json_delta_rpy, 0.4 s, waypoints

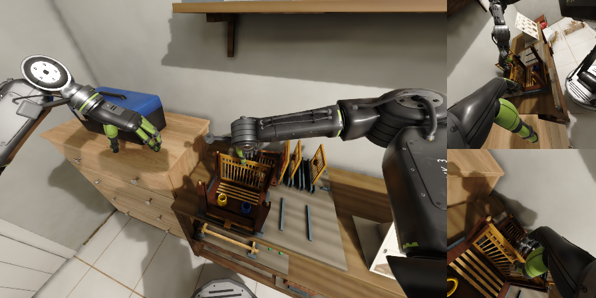R 506 -115 1009, -3 -14 -99, 97 -23 0, 23, tips 15 28 124, 21 66 126, 4 66 125, -13 66 121, -27 68 109. L 453 227 1134, 0 0 -100, -1 100 0, 96, tips 15 12 123, 21 -106 124, 4 -106 125, -13 -107 122, -28 -104 102. Base. Camera 108 -5 1425, 74 -6 -67, -7 -100 0

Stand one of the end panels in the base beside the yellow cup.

{"right": {"position": {"x": 14.8, "y": -71.3, "z": 20.0}, "rotation": {"roll": 4.6, "pitch": -0.7, "yaw": -23.4}, "grip": 0.27, "thumb": {"thumb_x": 0.0, "thumb_y": -1.8, "thumb_z": 0.0}, "index": {"index_x": 0.0, "index_y": 0.6, "index_z": -0.1}, "middle": {"middle_x": 0.0, "middle_y": 1.6, "middle_z": 0.0}, "ring": {"ring_x": 0.0, "ring_y": 1.6, "ring_z": 0.0}, "little": {"little_x": 0.0, "little_y": 1.6, "little_z": 0.0}}, "left": {"position": {"x": -0.4, "y": 0.1, "z": 0.3}, "rotation": {"roll": 0.1, "pitch": 0.0, "yaw": 0.0}}, "base": {"forward": -0.4, "left": 0.1, "turn_left": 0.0}}
